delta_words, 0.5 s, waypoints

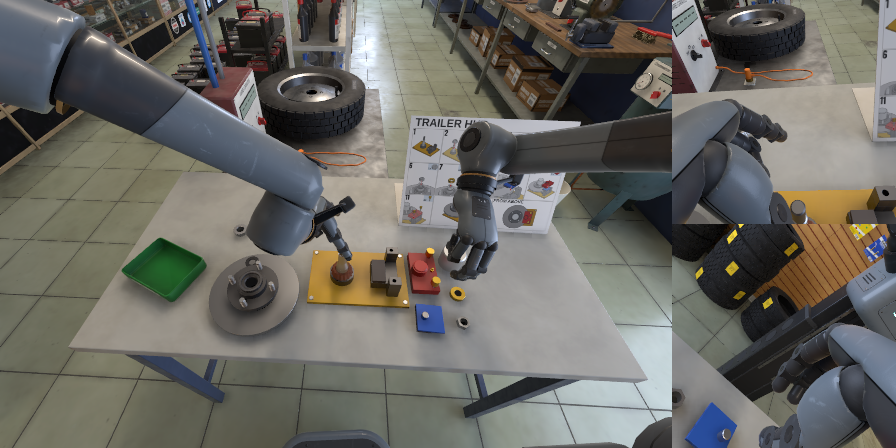R 234 450 294, -22 96 -18, -5 -20 -98, 32, tips 17 23 124, 26 71 125, 6 70 125, -13 40 67. L 5 447 368, 49 87 8, 27 -6 -96, 70, tips 17 12 122, 29 -105 124, 6 -45 82, -13 -40 67. Head -2 49. Camera 1480, 0 75 66, 100 0 0

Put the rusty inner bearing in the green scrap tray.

R right 0 tipaway 0 close 1t500500500i500500500m500500500r500500499 L down 16 near 2 tipaway 0 close 13t500490502i499511501m500501492r500500499
